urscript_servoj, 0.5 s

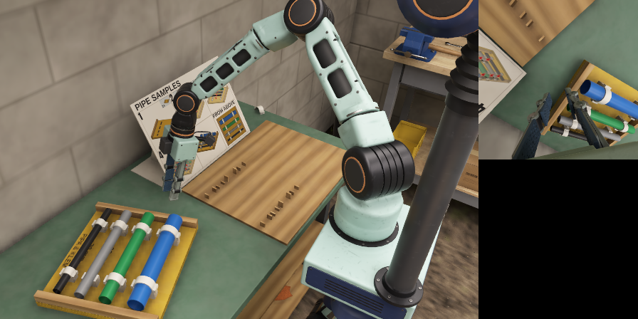R joints 40 52 46 103 -39 36 -38, 556 9 99, 12 21 -97, -87 48 0, 34. Torso joints 431. Base. Camera -70 749 943, 38 -69 -61, -87 -50 2
servoj([0.6971, 0.9091, 0.8114, 1.7970, -0.6737, 0.6335, -0.6634])
rq_move(192)
set_torso([0.431])
set_base([0.000, 0.000, 0.0000])

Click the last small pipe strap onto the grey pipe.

servoj([0.9752, 0.8951, 0.7935, 1.8424, -0.5868, 0.5199, -0.6955])
